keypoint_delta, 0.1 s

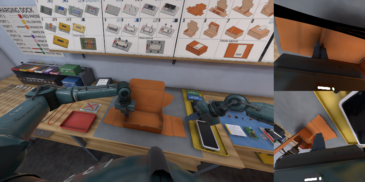R 276 435 281, -55 82 18, 60 53 -60, 0. L -63 481 338, 0 100 1, 98 0 -18, 2. Base. Camera 510, 0 65 76, 100 0 0

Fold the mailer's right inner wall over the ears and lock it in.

R534522499478485479482489488 L500474501496500501504500499 B500500500
